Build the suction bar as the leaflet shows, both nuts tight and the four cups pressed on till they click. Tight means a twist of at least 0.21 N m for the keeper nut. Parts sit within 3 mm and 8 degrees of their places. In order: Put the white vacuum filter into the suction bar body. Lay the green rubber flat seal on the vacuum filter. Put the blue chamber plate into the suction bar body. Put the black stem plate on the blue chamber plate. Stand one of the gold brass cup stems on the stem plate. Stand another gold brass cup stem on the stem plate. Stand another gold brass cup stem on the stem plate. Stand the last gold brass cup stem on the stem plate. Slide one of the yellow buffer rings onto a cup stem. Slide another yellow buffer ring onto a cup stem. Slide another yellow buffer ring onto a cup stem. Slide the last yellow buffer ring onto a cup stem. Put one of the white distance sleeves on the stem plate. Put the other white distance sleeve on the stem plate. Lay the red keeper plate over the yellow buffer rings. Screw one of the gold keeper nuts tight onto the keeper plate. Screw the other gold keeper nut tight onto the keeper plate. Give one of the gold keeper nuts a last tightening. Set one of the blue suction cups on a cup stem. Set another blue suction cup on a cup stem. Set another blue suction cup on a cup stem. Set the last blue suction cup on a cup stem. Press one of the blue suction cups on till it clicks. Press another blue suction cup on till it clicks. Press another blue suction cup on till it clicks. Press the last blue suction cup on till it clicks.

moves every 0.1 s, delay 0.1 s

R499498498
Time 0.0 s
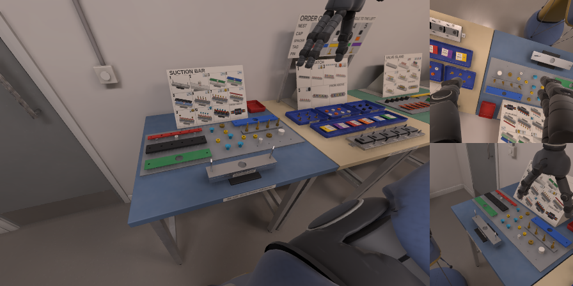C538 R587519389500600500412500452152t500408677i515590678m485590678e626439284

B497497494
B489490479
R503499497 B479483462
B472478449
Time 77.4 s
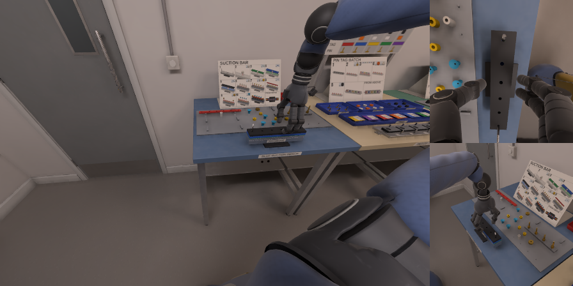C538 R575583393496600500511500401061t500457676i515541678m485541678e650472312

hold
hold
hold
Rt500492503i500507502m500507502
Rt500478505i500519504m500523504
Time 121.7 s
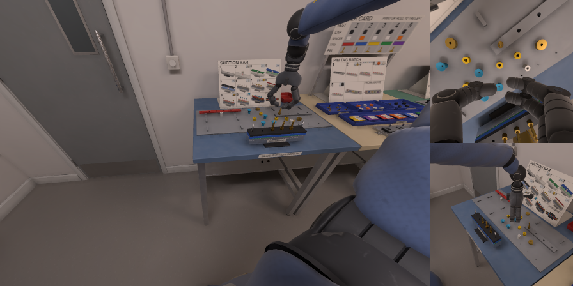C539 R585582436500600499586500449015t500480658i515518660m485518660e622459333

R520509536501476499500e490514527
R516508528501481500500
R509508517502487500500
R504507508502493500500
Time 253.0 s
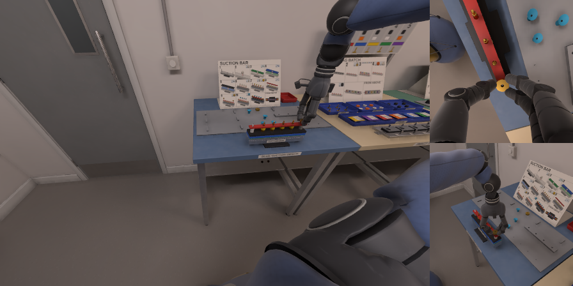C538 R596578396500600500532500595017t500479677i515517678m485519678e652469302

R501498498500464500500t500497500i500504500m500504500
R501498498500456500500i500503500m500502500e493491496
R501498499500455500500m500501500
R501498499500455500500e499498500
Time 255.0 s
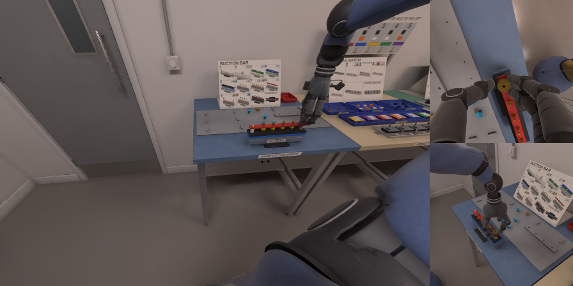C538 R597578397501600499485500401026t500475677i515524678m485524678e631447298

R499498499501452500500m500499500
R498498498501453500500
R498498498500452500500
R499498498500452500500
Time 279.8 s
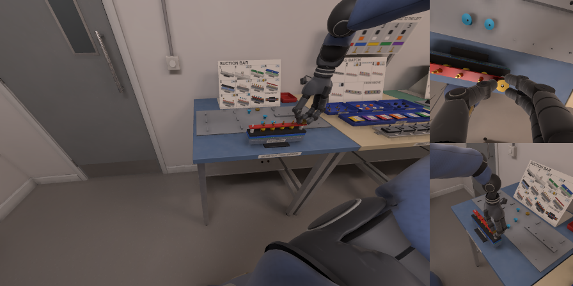C538 R596579396500600500598500520014t500481677i515516678m485519677e639454299

R501498500500549500500
R501498500500549500500
R501498500500549500500
R501498500500549499500
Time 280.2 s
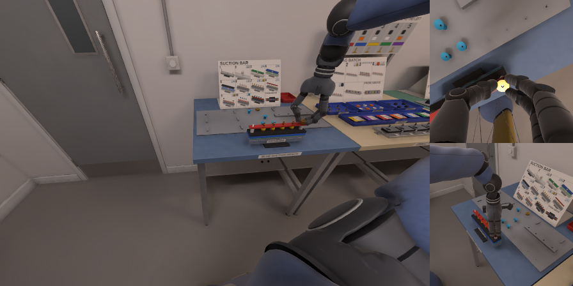C538 R596579397499600500587500450014t500481677i515516678m485519677e644460300

R501499500500547499500
R501499500500546499500e503505504
R501498499500546500500m500487495
R501498499500548500500
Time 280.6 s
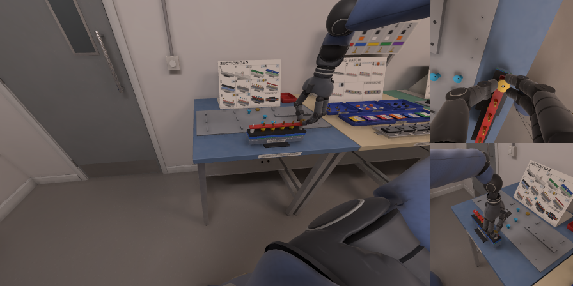C538 R597579397500600500532500405014t500482676i515516678m485520678e647464302

R501499499500549500500
R500498499500549499500
R500498498500548499500e507510504
R500499498501549499500
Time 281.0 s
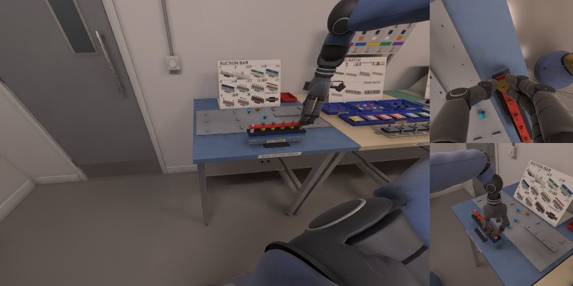C538 R597579397500600500453500412014t500483676i515517678m485521678e652470303

R500498498501549499500
R500498499500549500500
R499499499500548500500e498498501
R499498499500545500500t500516493i500486494m500485495e492489498
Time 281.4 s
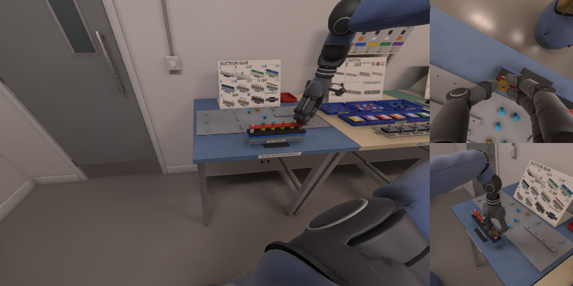C538 R598579396500600500409500459014t500483676i515517678m485521677e655474304

R499498499500540500500e491487497
R499498500500533500500e487481495
R500498500501528500500e488484495
R499498500501526500500
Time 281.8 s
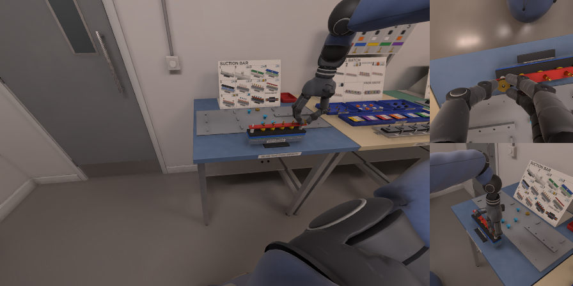C538 R598579396500600499401500517013t500483676i515517678m485520677e650467302

R500498500501526500500
R500498500501527500500
R500498500500527500500
R500498501500526500500e499500502
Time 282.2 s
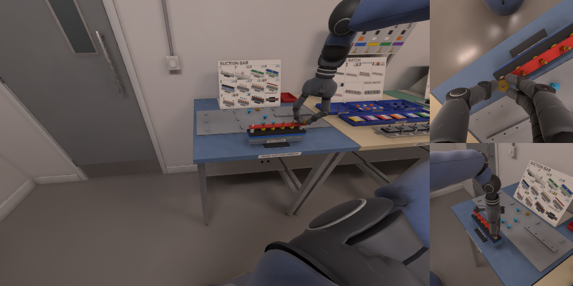C538 R597579395500600500416500554013t500483676i515517678m485520677e651467301

R500498501501526499500e490488498
R500498500501527499500e492490498
R500498500500527500500
R500498500500526501500
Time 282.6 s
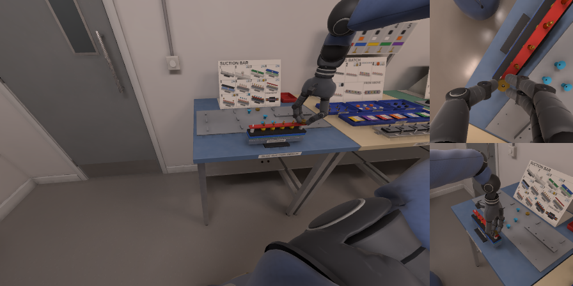C538 R597578395501600500444500583013t500482676i515517677m485520677e649464301

R500498500501526500500
R500498500501526499500
R500498500501527500500
R500498500500527500500e504506503
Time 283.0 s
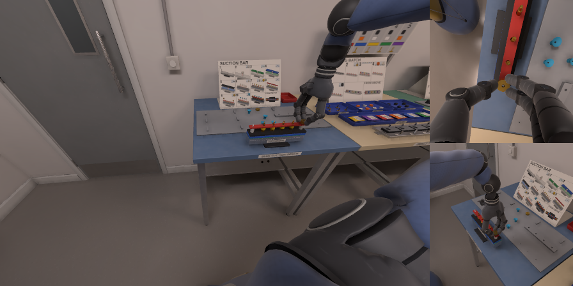C538 R597579395500600500485500599013t500482676i515516677m485519677e652469302

R501498500500526500500e495494501
R500498500501526499500e490486498
R500498500501520499500
hold
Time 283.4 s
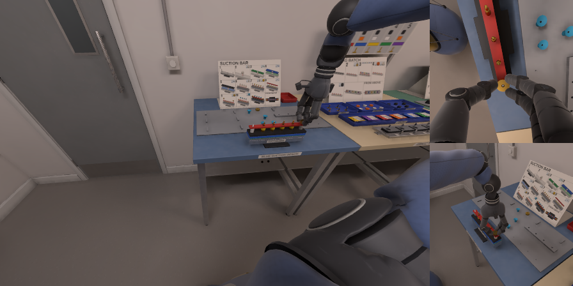C538 R596579395500600500519500598013t500482676i515516677m485519677e649466301

hold
R500498499500500500500
hold
hold
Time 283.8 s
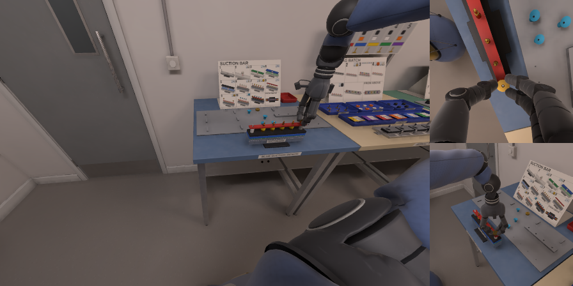C538 R596579395500600500527500596013t500482676i515516677m485519677e649466302

hold
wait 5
R500498499501506500500t500511496i500492497m500492497
R501498500501508500500t500503499i500498499m500498499
R502498499500496500500t500499500i500501500m500501500
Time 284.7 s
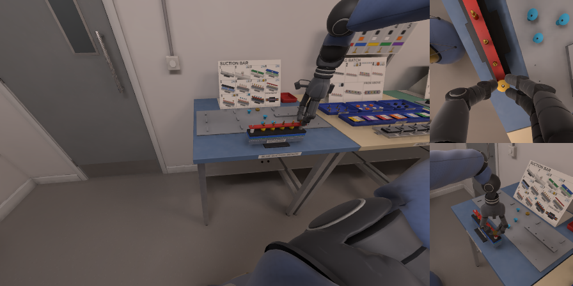C538 R596579395500600500533500595014t500481677i515516677m485520677e650466301

R501498499500481500500t500498500i500503500m500502500
R501498499500466500500t500497500i500503500m500504500
R502498498500456500500i500503500m500504500e492489497
R501498498500452500500t500499499m500502500
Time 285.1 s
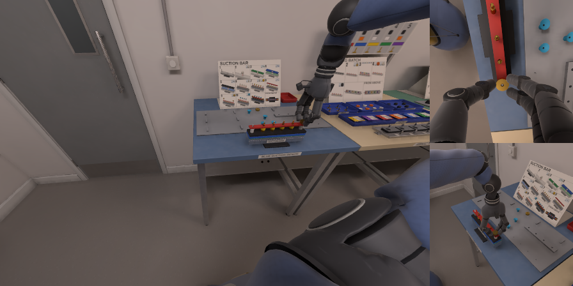C538 R597579396500600500498500600022t500477677i515520678m485522677e648465301

R501498499501453500500m500499500
R501498500501453500500e491490498
R501498499500452500500t500499500i500500499
R501498499500452500500
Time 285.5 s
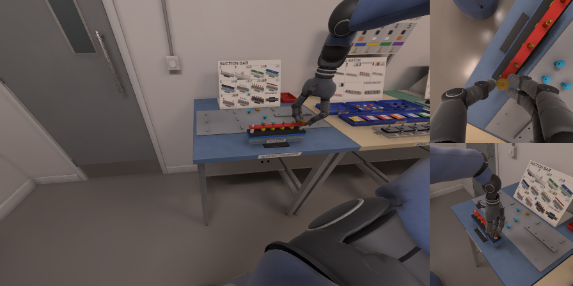C538 R597579396500600500432500574023t500477676i515522678m485522677e644459299

R500499500500452500500t500499500e489490500
R501499500500453500500i500499500
R500498500500453500500
R500497500500452500500e488489500
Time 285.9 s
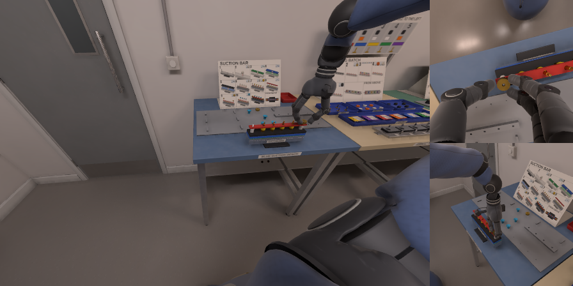C538 R598579396500600500401500511024t500476676i515522677m485522677e639454298

R500498500500452500500
R500498500500453500500i500498500
R500498500501453500500e487489500
R499498500501452500500
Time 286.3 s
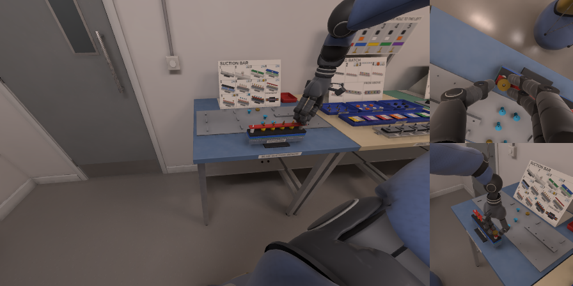C538 R598579397500600500418500443024t500476676i515522678m485522677e633449298

R499498499500452500500
R499499499500453500500e486491502
R499499500500453501500
R498498499500452500500
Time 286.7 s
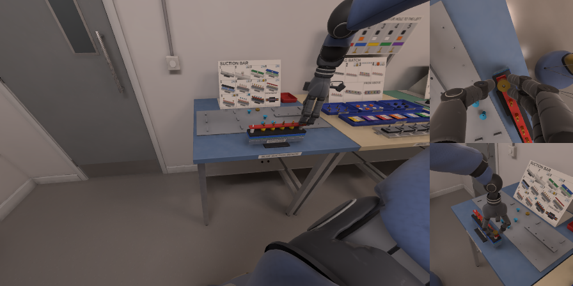C538 R597579397500600500477500403024t500476676i515521678m485523678e626443298

R498498499500452500500m500498500e484490502
R498498499500453500500i500500499
R498498498500453500500e497498502
R499498498500453500500i500501500e505503501
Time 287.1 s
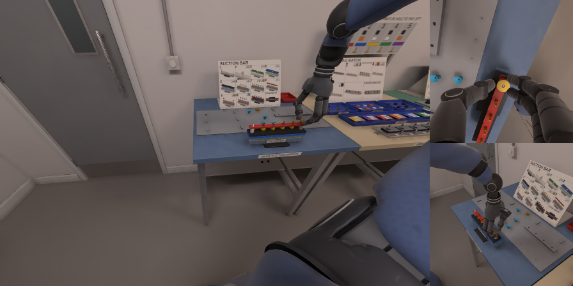C538 R597579397501600499546499411024t500476676i515521677m485522678e618438298

R500499498500452501500e505503501
R499499498500452501500e503502502
R498498497500452500500m500499499e503502502
R498498497500453500500m500500499e503502502
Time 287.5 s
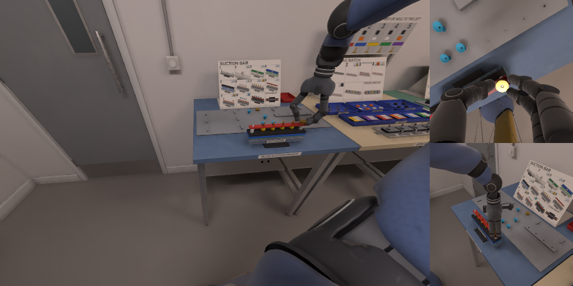C538 R596579397500600500593500464024t500476676i515522677m485522678e619438297

R499498497500453500500t500503501i500498501m500497501e502502502
R500498497500452500500t500504500i500497501m500502501e502502501
R500499497500454500500t500505500i500496500e505504502
R500499498500462500500t500500499i500495500e515510502
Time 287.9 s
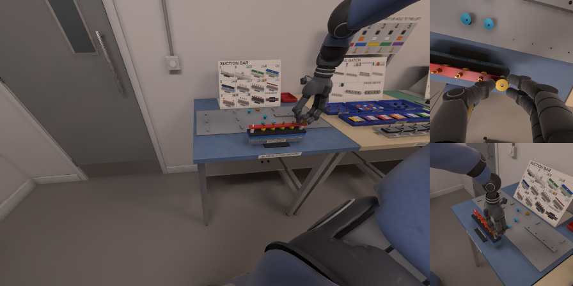C538 R596579396500600500594500534021t500478677i515520678m485521678e619438297

R500499498500471500500t500499500i500495500e523516503
R500499498500484500500i500495500
Rt500508498i500496499m500495499
Rt500516494i500492496m500489496
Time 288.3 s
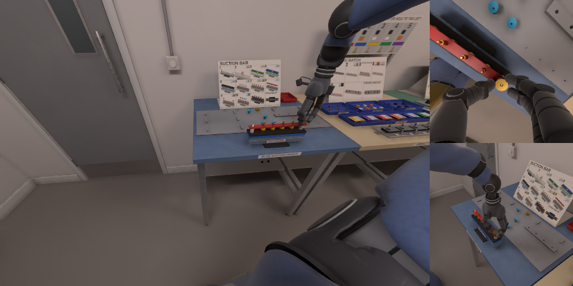C538 R596579396500600500576500565021t500477677i515517679m485523678e625442296

R499498499500500500500t500520492i500487494m500486495
R500498499i500486494
R500498499500502500500i500485494m500490497e507506504
R500498499500511500500e522518505
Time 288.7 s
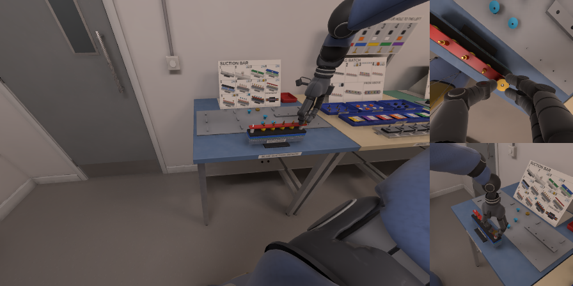C538 R596579396500600500576500565014t500480676i515517678m485518676e625442297

R500498500500521500500e536531507
R500499500500525500500e541538510
R499500500500526499500e538538512
R499501500500527499500
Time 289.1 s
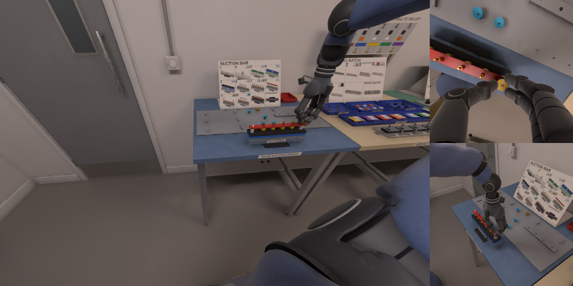C538 R596578396499600500592501539010t500483675i515514677m485517676e638453298

R500502500500527499500t500509497i500493497m500494498
R499503499500527499500t500504499i500494498
R500503499500527499500t500505499
R500503499500527500500i500493498m500493498
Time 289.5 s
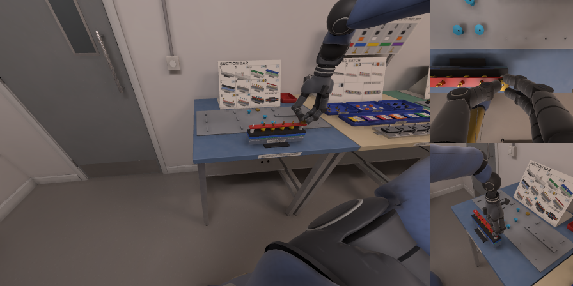C538 R596577397500600501600500495002t500489672i515511676m485517676e645460300

R500504499500526500500t500506498i500494497
R500504498499520500500
R499504498499513499500
R499504498500510499500t500506498i500495498m500491497
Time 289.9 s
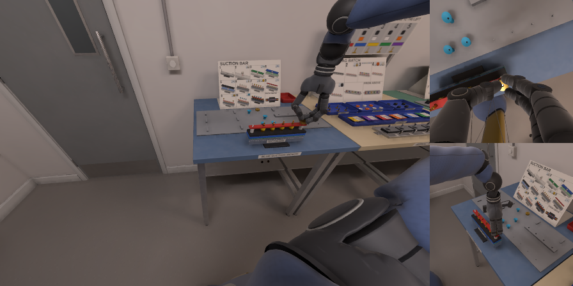C538 R596577397500600500595500468001t500490672i515509675m485518677e646462301

R499504497500509500500
R499504497500509500500t500507497m500489496
R499504497500511500500i500495497
R499504498500517500500e504505503
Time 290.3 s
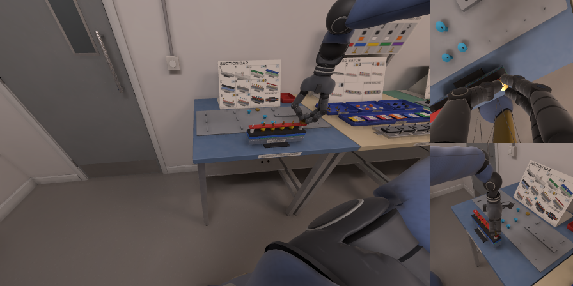C538 R596577397500600500590500456000t500491672i515508675m485519677e647463302

R499504498500522500500e502503502
R499504498500519500500e501503503
R499504497500513500500
R499504497500510500500
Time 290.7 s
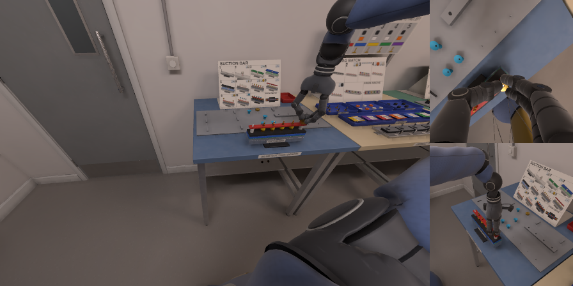C538 R597577398500600500575500434000t500491672i515507675m485519677e647463302

R499504497499510500500
R499498499500499500500
hold
R499499498
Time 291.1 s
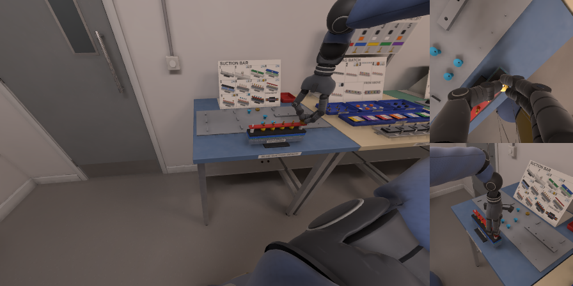C538 R597577398500600500572500431000t500491672i515505674m485520677e647464302

Rt500507497m500487496
Ri500498500
hold
R500499499500505500500
R500500499500510500500
R500500499501508500500i500499499
